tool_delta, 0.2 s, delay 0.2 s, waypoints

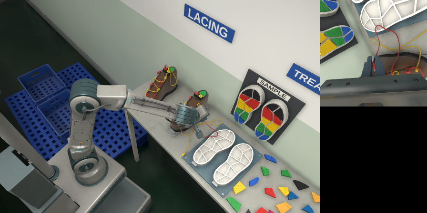R 197 882 606, 52 74 42, -73 64 -23, 7. Camera 1034, 0 79 61, 100 0 0

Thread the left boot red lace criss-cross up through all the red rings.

R473525515499498498493
